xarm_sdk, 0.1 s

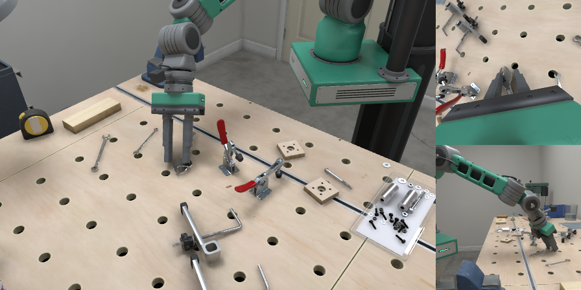R 561 445 23, 8 57 -82, 95 -29 -11, 31. Camera 508 1107 566, -5 -79 -61, -100 7 -1
arm.set_servo_cartesian([560.9, 444.7, 23.4, -172.2, -34.2, 68.4])
arm.set_gripper_position(243)

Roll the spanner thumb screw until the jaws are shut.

arm.set_servo_cartesian([560.8, 445.1, 25.4, -172.1, -34.0, 68.4])
